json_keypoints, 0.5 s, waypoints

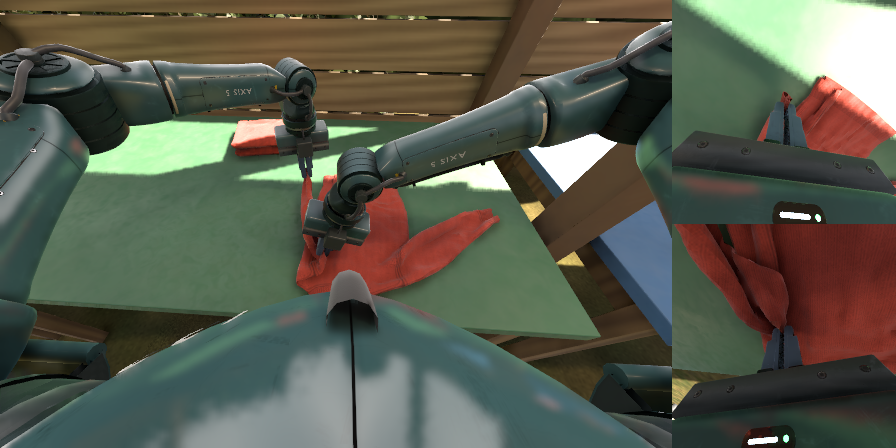R 355 43 30, 1 28 -96, -1 -96 -28, 4. L 559 102 69, 4 1 -100, 29 -96 0, 4. Base. Head 3 52. Camera 105 4 434, 62 3 -78, 5 -100 0
{"right": {"points": [353.9, 9.1, 144.9, 354.8, 54.5, 33.2, 354.6, 31.9, 26.5]}, "left": {"points": [554.7, 101.1, 188.6, 563.0, 90.8, 68.8, 556.0, 113.6, 68.7]}, "base": [0.0, 0.0, 0.000], "head": [0.050, 0.901]}

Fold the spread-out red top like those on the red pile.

{"right": {"points": [353.9, 8.9, 144.8, 354.8, 53.6, 32.9, 354.6, 32.6, 26.7]}, "left": {"points": [562.6, 64.6, 177.2, 569.3, 54.8, 57.4, 567.2, 75.3, 57.3]}, "base": [-0.1, 0.0, 0.000]}
